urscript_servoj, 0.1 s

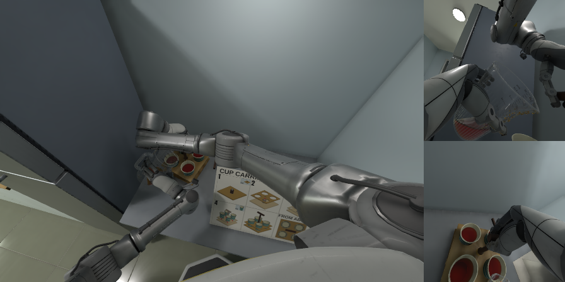R joints 59 4 -63 58 26 -109 128, 698 -24 198, -1 0 -100, 33 -94 0, 8, tips 16 36 135, 25 56 135, 7 63 137, -11 72 132. L joints 22 10 -63 82 101 100 -42, 607 93 174, 96 15 -23, -6 -70 -71, 104, tips 9 10 133, 25 -113 133, 6 -111 136, -11 -112 131. Torso joints 929. Base. Head -17 49. Camera 133 -22 825, 63 -19 -75, -29 -96 0
servoj([1.0316, 0.0633, -1.0987, 1.0196, 0.4525, -1.8950, 2.2367]) # right
rq_move(235) # right
set_thumb([0.016, 0.036, 0.135]) # right
set_index([0.025, 0.056, 0.135]) # right
set_middle([0.007, 0.063, 0.137]) # right
set_ring([-0.011, 0.072, 0.132]) # right
servoj([0.3841, 0.1763, -1.0931, 1.4329, 1.7580, 1.7413, -0.7285]) # left
rq_move(0) # left
set_thumb([0.009, 0.010, 0.133]) # left
set_index([0.025, -0.113, 0.133]) # left
set_middle([0.006, -0.111, 0.136]) # left
set_ring([-0.011, -0.112, 0.131]) # left
set_torso([0.929])
set_base([0.000, 0.000, 0.0000])
set_head([-0.2993, 0.8503])

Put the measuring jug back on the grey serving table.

servoj([1.0318, 0.0629, -1.0956, 1.0214, 0.4541, -1.9009, 2.2388]) # right
rq_move(255) # right
set_thumb([0.017, 0.041, 0.134]) # right
set_index([0.024, 0.056, 0.135]) # right
set_middle([0.006, 0.059, 0.135]) # right
set_ring([-0.011, 0.070, 0.131]) # right
servoj([0.3658, 0.1929, -1.0538, 1.4957, 1.8065, 1.7263, -0.6614]) # left
rq_move(33) # left
set_thumb([0.011, -0.040, 0.135]) # left
set_index([0.024, -0.090, 0.137]) # left
set_middle([0.007, -0.095, 0.136]) # left
set_ring([-0.011, -0.106, 0.133]) # left
set_base([0.000, 0.000, 0.0004])
